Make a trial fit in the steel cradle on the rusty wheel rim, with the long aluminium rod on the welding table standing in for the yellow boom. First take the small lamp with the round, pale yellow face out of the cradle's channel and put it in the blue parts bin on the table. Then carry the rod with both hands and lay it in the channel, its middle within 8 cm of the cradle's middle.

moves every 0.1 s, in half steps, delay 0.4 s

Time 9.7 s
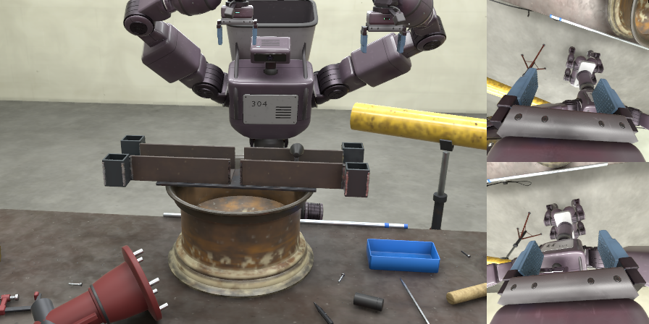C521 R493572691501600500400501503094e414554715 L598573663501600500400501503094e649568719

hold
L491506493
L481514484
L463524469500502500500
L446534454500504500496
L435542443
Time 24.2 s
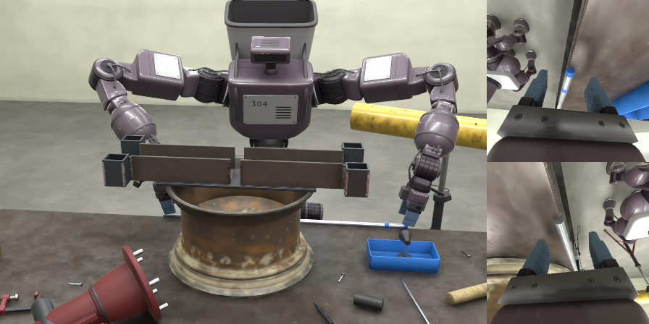C521 R439704672524597497511500599066e380603721 L626704651476597503489500401064e663607714

L500500500
hold
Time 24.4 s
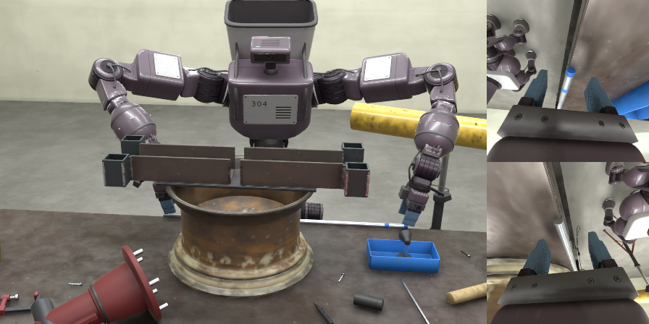C521 R439704672524597498511500599063e380603721 L626704651476597503489500401064e663607714

hold
R500502498500500500479 L498502500500500500478
R498506498 L496506498
R496510496 L496510498
R494510497 L496510498
R494510497498500502500 L496510498
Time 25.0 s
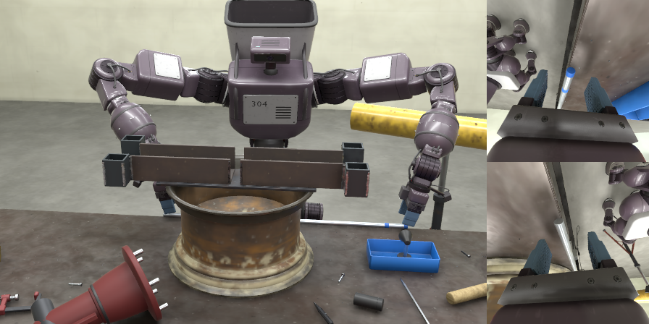C521 R439704672524597498511500599063e380603721 L626704651476597503489500401064e663607714

R496510496 L494510499
R496510496e505498492 L494510499500498502500
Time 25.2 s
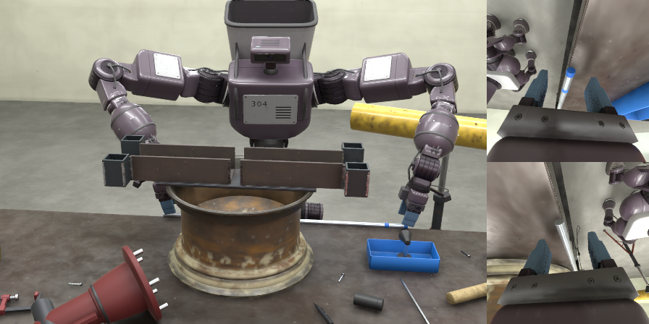C521 R438705672524597498511500599063e381604720 L625705651476597503489500401049e662607713

R494510497 L496510498
R496508496 L496510498
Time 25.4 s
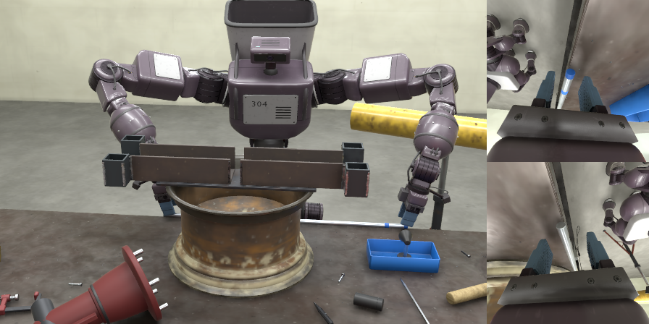C521 R438706671524597498511500599045e381604720 L625706651476597503489500401042e662608712

R498510498 L496512500
R498512498 L498512498
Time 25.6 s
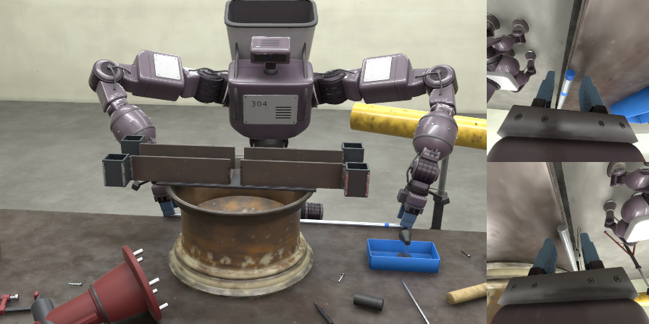C521 R437707671524597497511500599042e381604719 L624707651476597503489500401042e662608712

R498512500 L500510500
R500510500 L500510500
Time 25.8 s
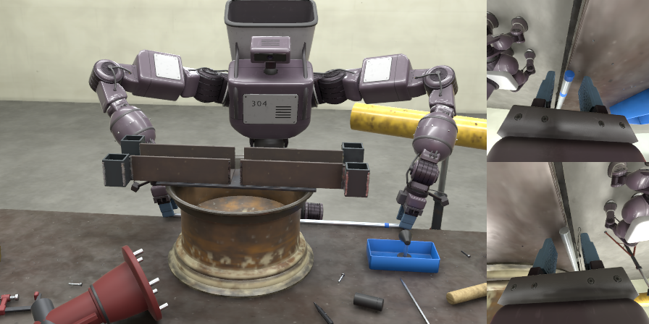C521 R436708671523597497511501599042e381604718 L624708650475597503490500401042e661609711

R500510500 L500512500
R500512500 L500516502
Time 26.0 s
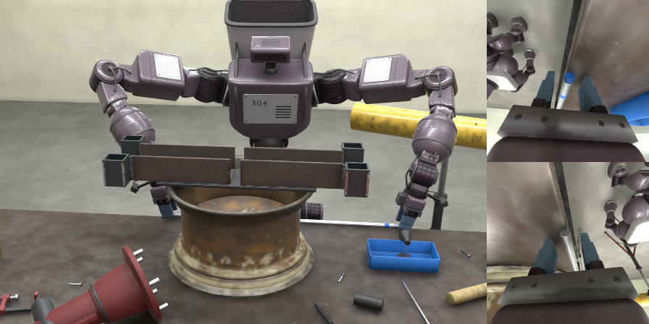C521 R436709670524597497511500599042e382605718 L624709650475597503490500401042e661610710

R500516500 L500520502
R500522500 L500526500502500500500
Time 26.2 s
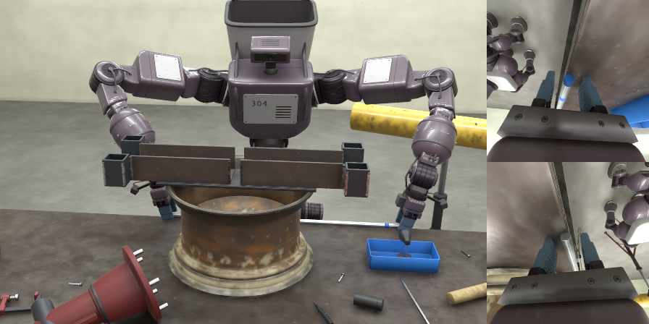C521 R436710670524597497511500599042e382606717 L624710650475597503489500401042e661610710

R500502496500500500500 L500504496500500500500
R500502498504500500500 L500504500504500500500
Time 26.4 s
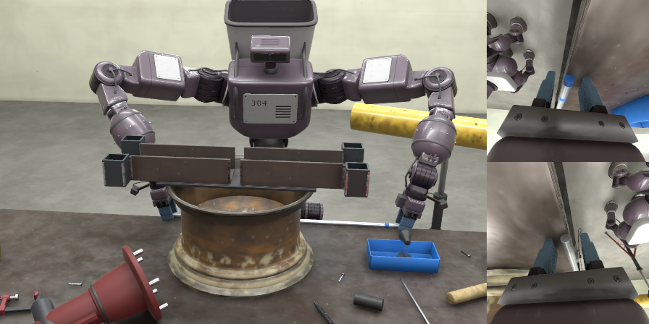C521 R436710670523597496511501599042e382606717 L624710650475597502489499401042e661610710

hold
hold
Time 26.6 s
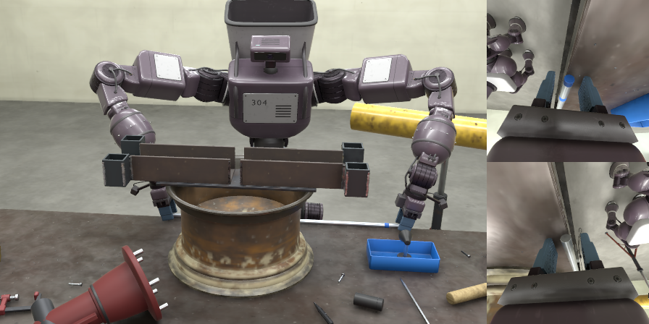C521 R436711670523597495511502599041e382606717 L624710650476597501489498401042e661610710

L500504498
hold
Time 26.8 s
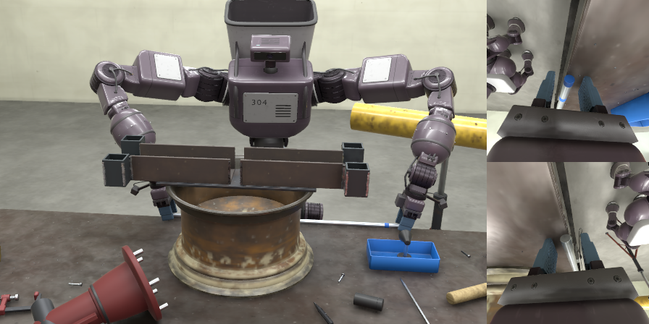C521 R436711670523597495511502599041e382606717 L624710650476597501489498401041e661610710

R500504498500500498460 L500504500500500502460
R500504500502500498460 L500504500502500502460
